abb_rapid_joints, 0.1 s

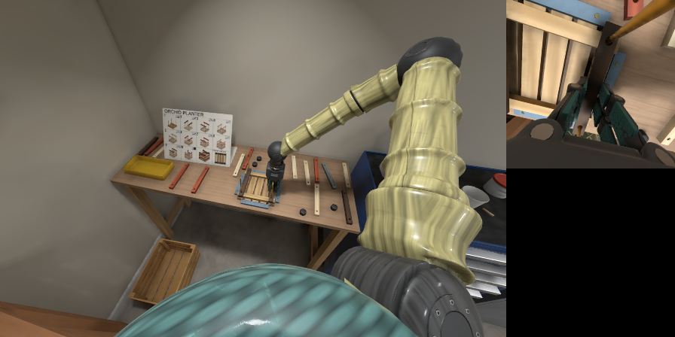R joints 124 52 18 117 91 43 -88, 591 -393 52, 0 0 -100, -65 -76 0, 21. Torso joints 792. Base. Head -27 46. Camera 122 -38 782, 62 -32 -72, -45 -89 0
MoveAbsJ [124.4,52.0,17.8,117.4,91.1,42.6,-88.3], vmax, fine, tool0;
g_MoveTo 21.2;
Set_torso [792.2];
Set_base [0.0,0.0,0.0];
Set_head [-27.0,46.0];

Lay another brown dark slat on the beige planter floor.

MoveAbsJ [124.2,51.9,17.8,117.3,91.0,42.4,-88.3], vmax, fine, tool0;
g_MoveTo 31.3;
Set_base [0.3,0.0,0.0];
